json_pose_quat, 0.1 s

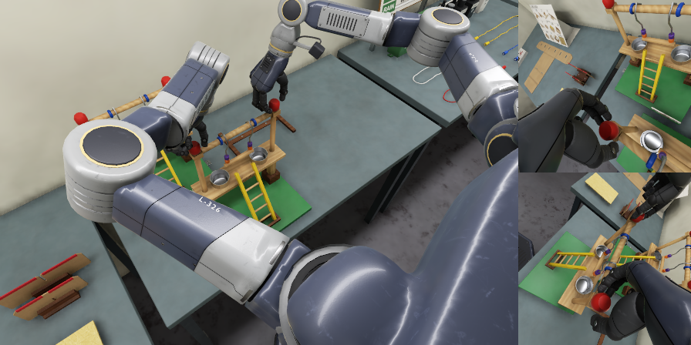R 586 -103 367, 0 -24 -97, 1 97 -24, 34, tips 15 22 124, 24 71 125, 6 72 126, -10 40 66, -22 39 60. L 578 149 368, -9 -22 -97, -42 -88 24, 33, tips 15 -23 124, 24 -71 125, 6 -71 125, -10 -40 66, -21 -39 59. Base. Camera 75 316 951, 48 -34 -81, -59 -81 -1
{"right": {"position": [0.586, -0.103, 0.367], "rotation": [0.001, -0.005, -0.992, 0.123], "gripper": 0.034, "thumb": [0.015, 0.022, 0.124], "index": [0.024, 0.071, 0.125], "middle": [0.006, 0.072, 0.126], "ring": [-0.010, 0.040, 0.066], "little": [-0.022, 0.039, 0.060]}, "left": {"position": [0.578, 0.149, 0.368], "rotation": [0.117, 0.968, -0.219, -0.022], "gripper": 0.033, "thumb": [0.015, -0.023, 0.124], "index": [0.024, -0.071, 0.125], "middle": [0.006, -0.071, 0.125], "ring": [-0.010, -0.040, 0.066], "little": [-0.021, -0.039, 0.059]}, "base": [0.000, 0.000, 0.000]}

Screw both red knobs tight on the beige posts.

{"right": {"position": [0.586, -0.102, 0.366], "rotation": [-0.014, 0.121, -0.985, 0.122], "gripper": 0.024, "thumb": [0.015, 0.027, 0.124], "index": [0.024, 0.066, 0.125], "middle": [0.006, 0.066, 0.126], "little": [-0.021, 0.039, 0.060]}, "left": {"position": [0.578, 0.148, 0.367], "rotation": [0.117, 0.989, -0.094, -0.012], "gripper": 0.025, "thumb": [0.015, -0.027, 0.124], "index": [0.024, -0.066, 0.125], "middle": [0.006, -0.066, 0.125]}}
